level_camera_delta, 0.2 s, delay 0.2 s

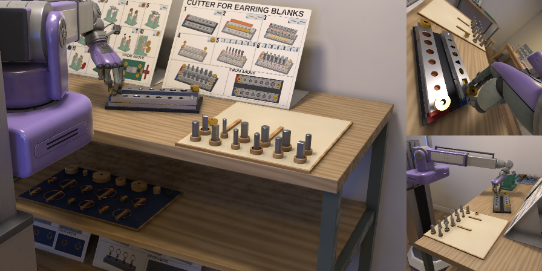R -246 571 1796, 2 100 -3, 59 -3 -81, 17, tips 14 31 121, 24 63 123, 6 63 123, -8 28 65, -17 31 57. Base. Camera 626, 0 37 93, 100 -1 0

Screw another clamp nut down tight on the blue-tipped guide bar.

R500500499500472500502t500499500i500501500m500501500r500500500l500500501 B500500500
